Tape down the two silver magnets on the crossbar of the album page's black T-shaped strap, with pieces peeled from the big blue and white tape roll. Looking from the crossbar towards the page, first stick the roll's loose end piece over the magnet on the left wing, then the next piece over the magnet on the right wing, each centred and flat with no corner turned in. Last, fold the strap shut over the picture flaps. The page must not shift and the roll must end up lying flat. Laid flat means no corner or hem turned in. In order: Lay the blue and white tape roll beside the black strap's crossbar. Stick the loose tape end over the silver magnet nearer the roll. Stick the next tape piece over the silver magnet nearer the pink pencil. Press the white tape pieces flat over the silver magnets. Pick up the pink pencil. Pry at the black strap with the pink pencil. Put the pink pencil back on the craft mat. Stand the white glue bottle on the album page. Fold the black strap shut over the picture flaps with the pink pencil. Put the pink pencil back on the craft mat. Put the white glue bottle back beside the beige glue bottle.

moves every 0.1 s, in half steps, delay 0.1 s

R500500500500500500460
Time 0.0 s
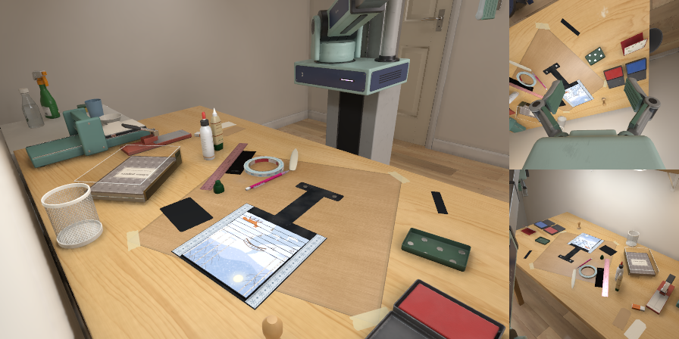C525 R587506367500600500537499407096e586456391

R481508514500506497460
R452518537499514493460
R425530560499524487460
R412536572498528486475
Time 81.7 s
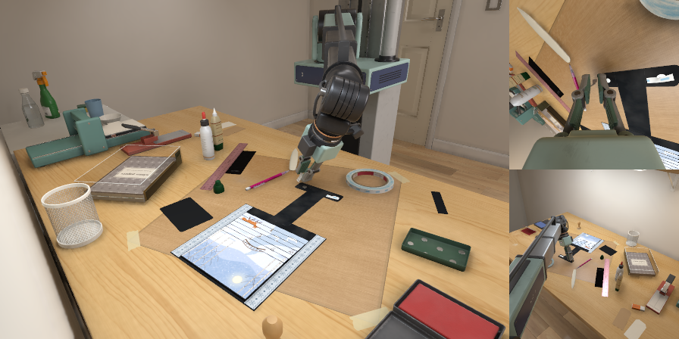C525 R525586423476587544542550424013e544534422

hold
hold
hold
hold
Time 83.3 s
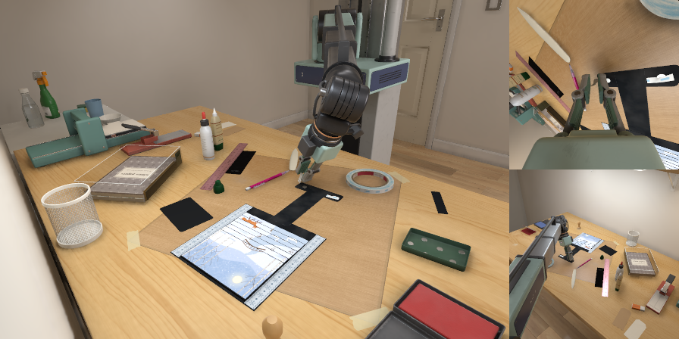C525 R525586423476587544542550424013e543534422

hold
hold
hold
hold
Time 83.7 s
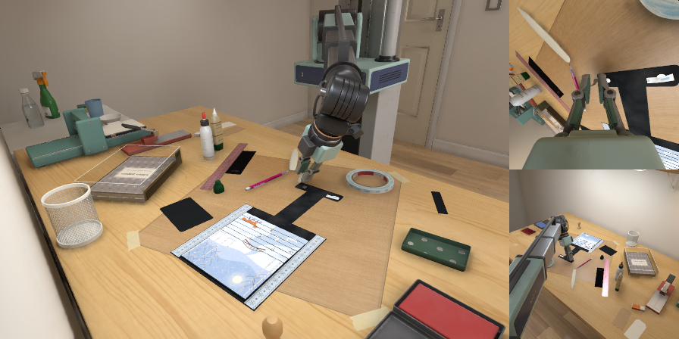C525 R525586423476587544542550424013e543534422

hold
R500500500499502498500
R500500500488508495500
R499498498477516489500
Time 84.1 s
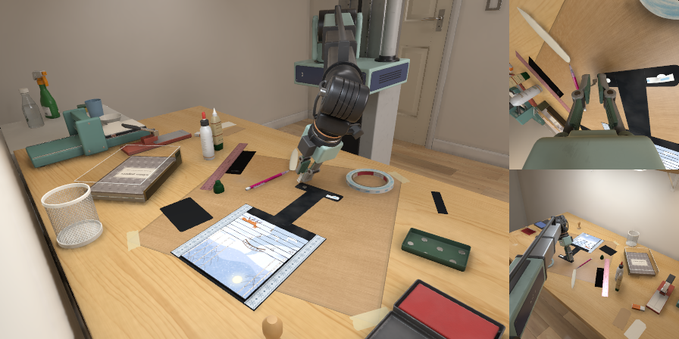C525 R525586423476587544542550424013e543534422

R497498500467522486500
R499498498463524485500
R499498498460524485500
R499498498461522486500
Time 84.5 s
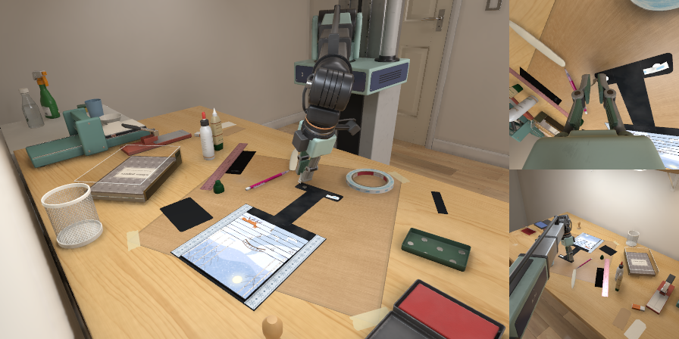C525 R525586423486594532536534413013e538530429

R497498500472516490500
hold
hold
hold
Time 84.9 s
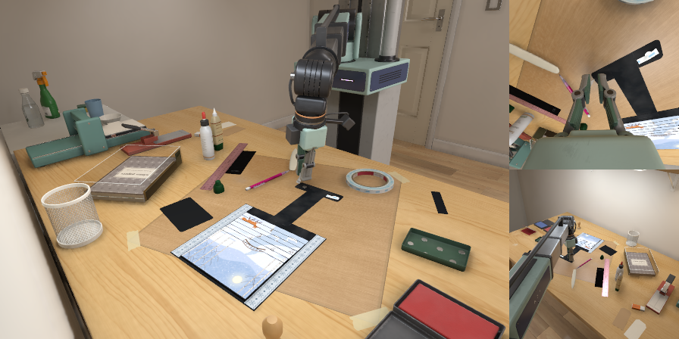C525 R524585423495599516528517406013e534527437

hold
R503500500500502500500
R503500500500504500500
R506502500500506500500
hold
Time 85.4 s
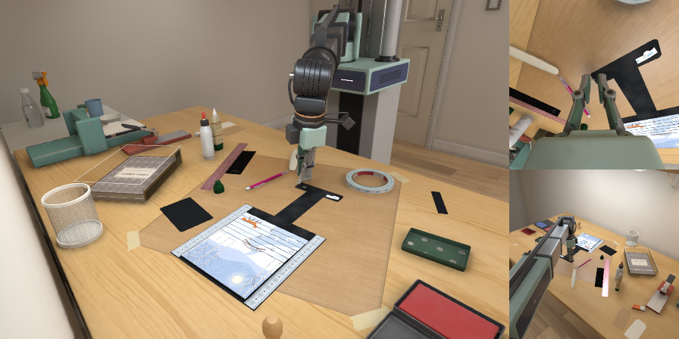C525 R524585423496599515527516405013e534527438

R504502499504504502500
R502502496508502503500
R502502493518502505500
R502502490527500506500
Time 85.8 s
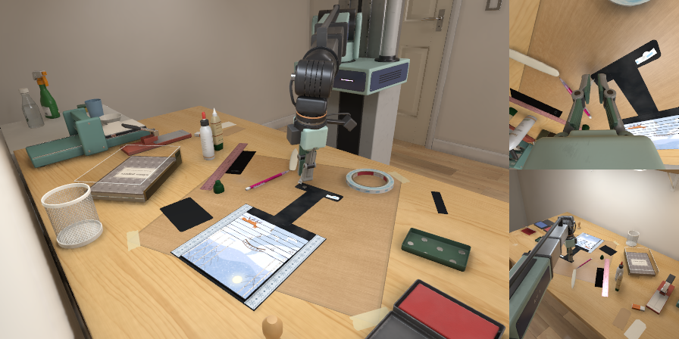C525 R525586422495598517525518405013e535527436

R502502490532500506500
R502502490535500509500
R502504490535500509500
R505504490535500509500
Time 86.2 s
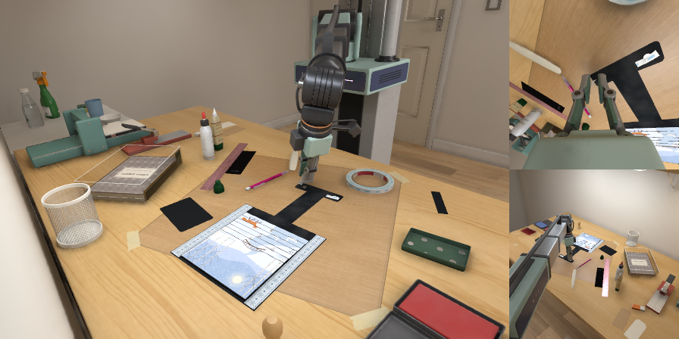C525 R525586421492594533524534409013e536530426

R504504489536500508500
R502504490533500508500
R502504493524500506500
R502502496514500504500
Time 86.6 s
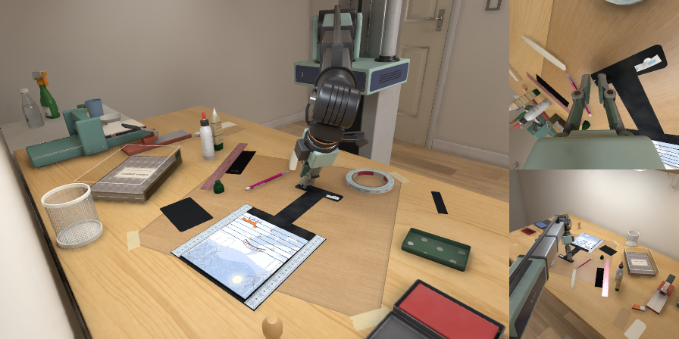C525 R526587419487585551521552418013e539535414

hold
R500500500
hold
hold
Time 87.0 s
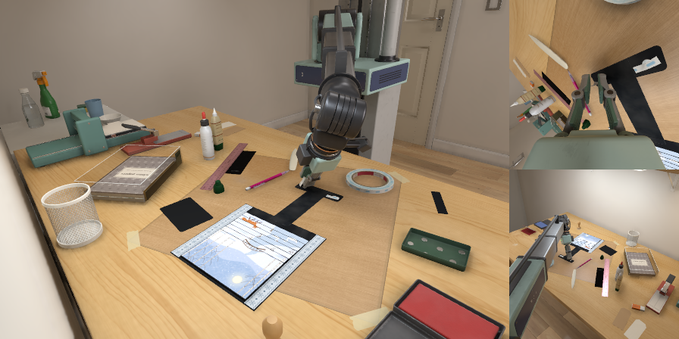C525 R526587419486582556520558421013e540537411

hold
hold
R500496500489498496500
R499492498476496494500
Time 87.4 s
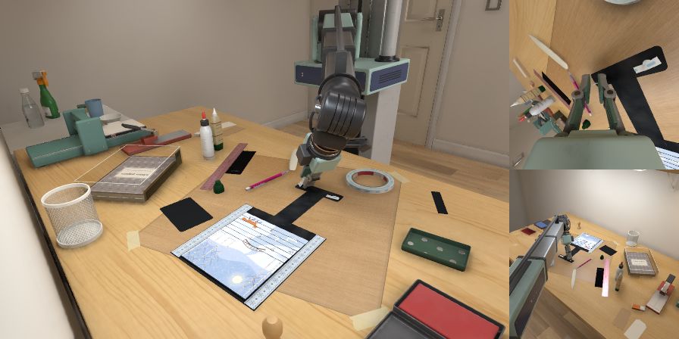C525 R526587419486582556520558421013e540537411

R498490501462492496500
R498490501455488500500
R498492501452482502500
R497492500453476507500
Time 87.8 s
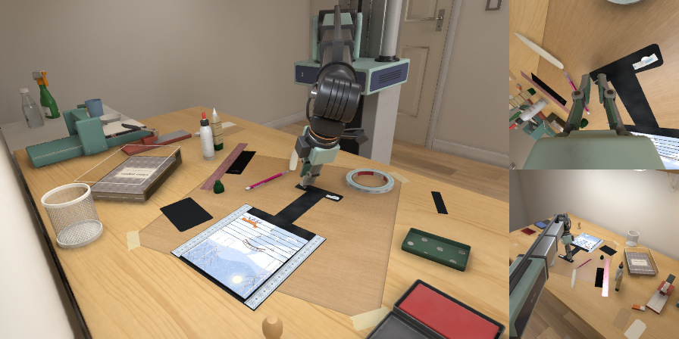C525 R526586419486590541525543413013e540532420

R496496501455470510500
R497498503459464514500
R498500501466460516500
R500500503470458518500
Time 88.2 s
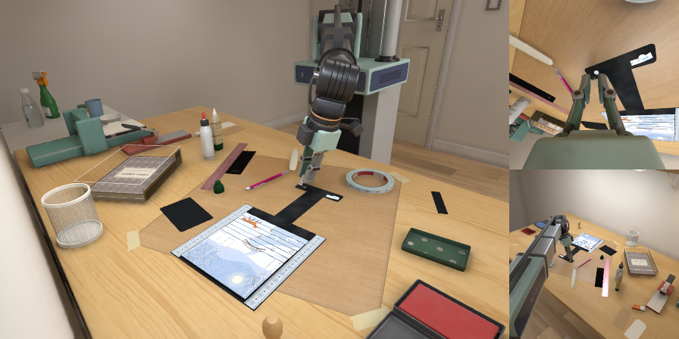C525 R525585419477596513537521410013e544528436

R498502501476456521500
R497502503477456523500
R497502503480458523500
R497500503482464519500
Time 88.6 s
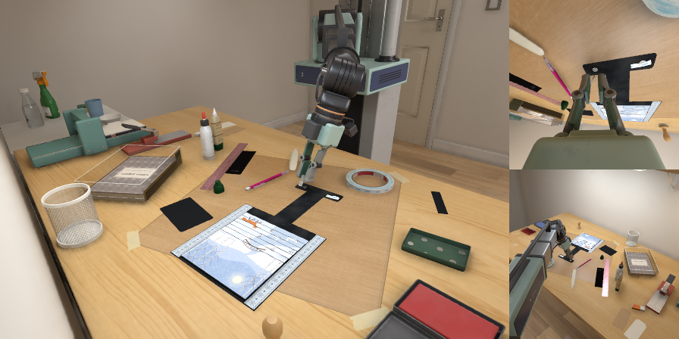C525 R525585419466594491557513419013e550529448

R498500501488476513500
hold
hold
R500500500500498500500
